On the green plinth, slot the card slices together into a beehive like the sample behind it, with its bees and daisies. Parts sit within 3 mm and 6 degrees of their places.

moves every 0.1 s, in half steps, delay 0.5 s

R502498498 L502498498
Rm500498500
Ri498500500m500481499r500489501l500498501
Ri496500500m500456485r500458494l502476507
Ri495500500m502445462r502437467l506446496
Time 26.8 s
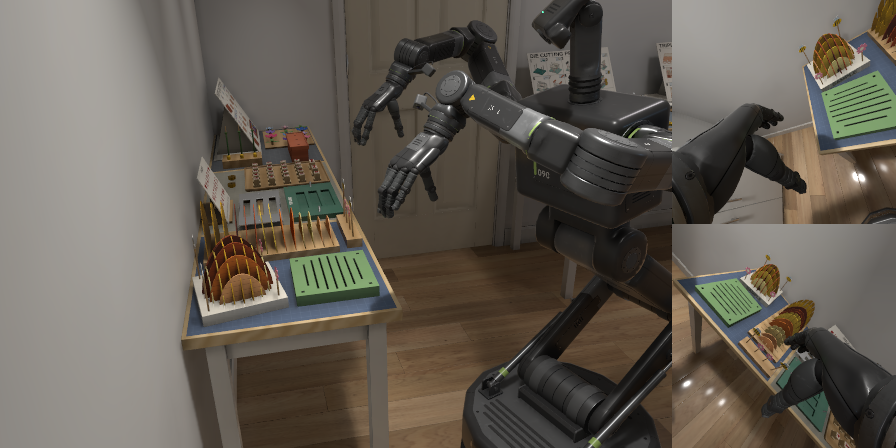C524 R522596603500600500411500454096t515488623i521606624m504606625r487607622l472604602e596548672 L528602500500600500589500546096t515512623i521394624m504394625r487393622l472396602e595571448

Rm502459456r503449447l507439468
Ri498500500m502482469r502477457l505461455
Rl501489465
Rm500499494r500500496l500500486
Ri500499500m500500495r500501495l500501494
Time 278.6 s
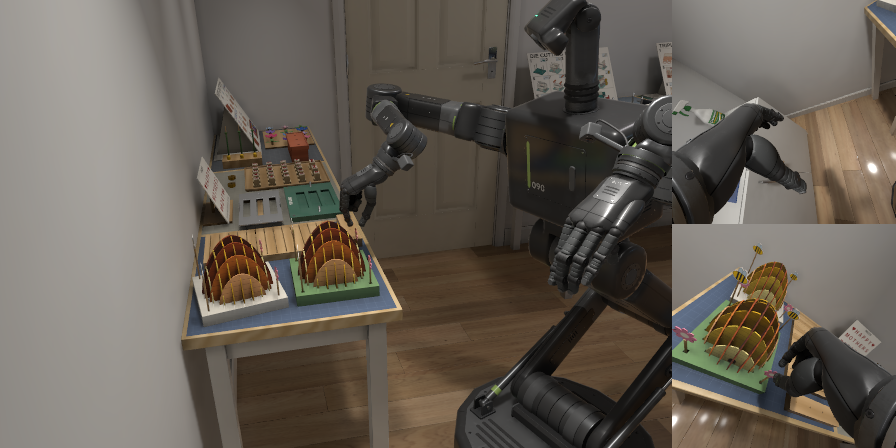C524 R502632548489599497401489493004t515533624i516560626m507544574r490540566l478539559e525580630 L583602427500600500587500549096t515512623i521394624m504394625r487393622l472396602e670584406

R510466561501502504500
R507494562501502504500
R506520548
R504534525
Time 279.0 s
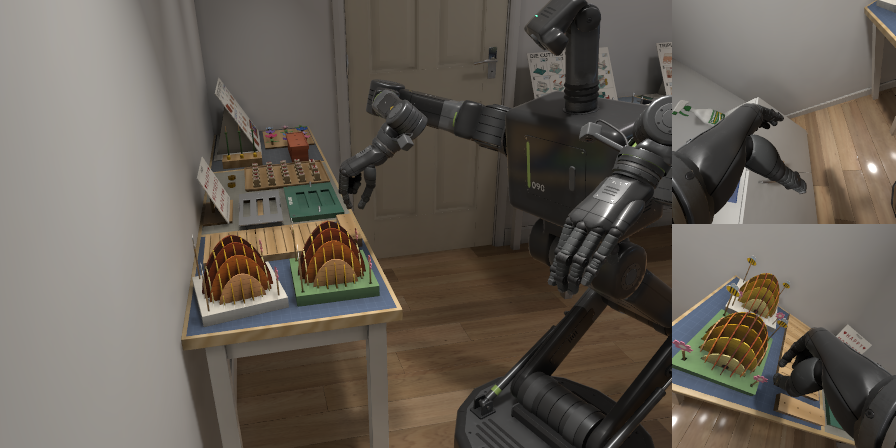C524 R502619550489599497401489493004t515533624i516560626m507544574r490540566l478539559e527577632 L583602427500600500587500549096t515512623i521394624m504394625r487393622l472396602e670584406

R503526509
R500510502
hold
hold
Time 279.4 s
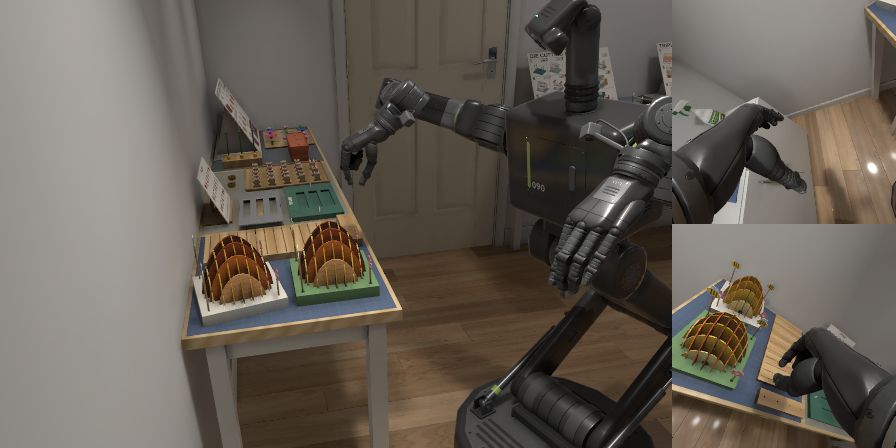C524 R503610561486599498401486494004t515533624i516560626m507544574r490540566l478539559e535580642 L583602427500600500587500549096t515512623i521394624m504394625r487393622l472396602e670584406

hold
hold
hold
hold
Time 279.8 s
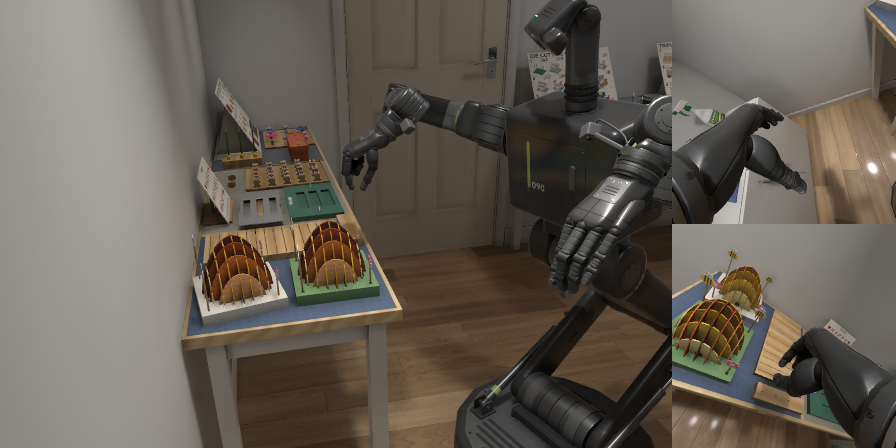C524 R504615565486599499401486494004t515533624i516560626m507544574r490540566l478539559e539583645 L583602427500600500587500549096t515512623i521394624m504394625r487393622l472396602e670584406

hold
hold
hold
hold
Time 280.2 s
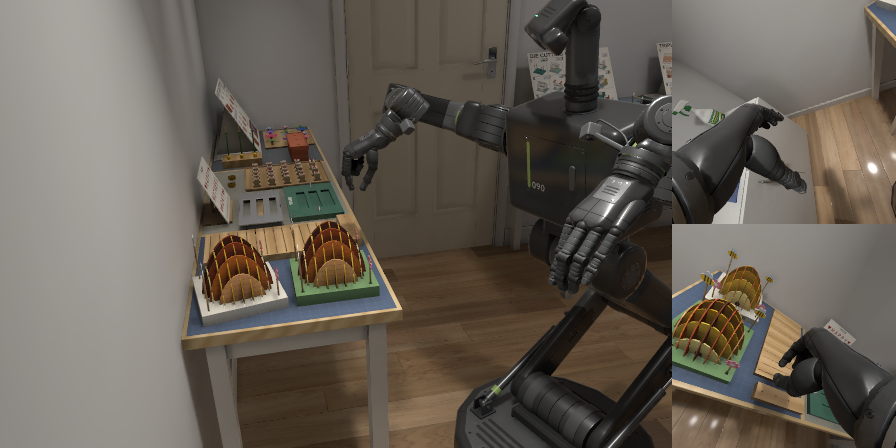C524 R504615565486599499401486494004t515533624i516560626m507544574r490540566l478539559e539583645 L583602427500600500587500549096t515512623i521394624m504394625r487393622l472396602e670584406

hold
hold
hold
hold
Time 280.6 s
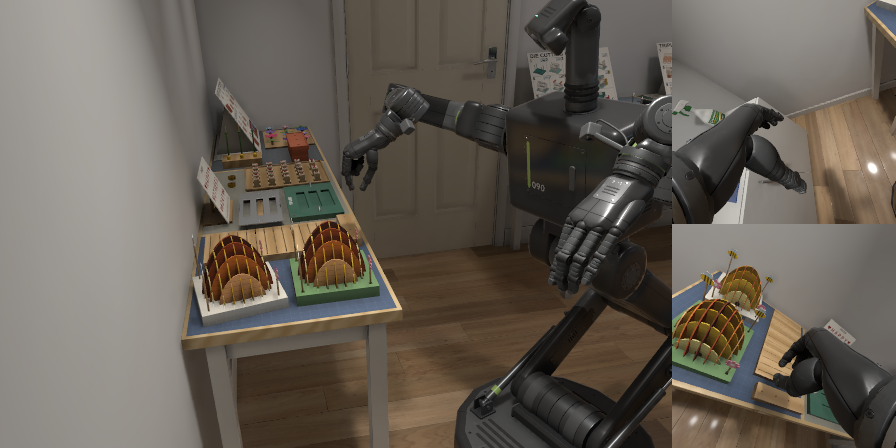C524 R504615564486599499401486494004t515533624i516560626m507544574r490540566l478539559e539583645 L583602427500600500587500549096t515512623i521394624m504394625r487393622l472396602e670584406

done
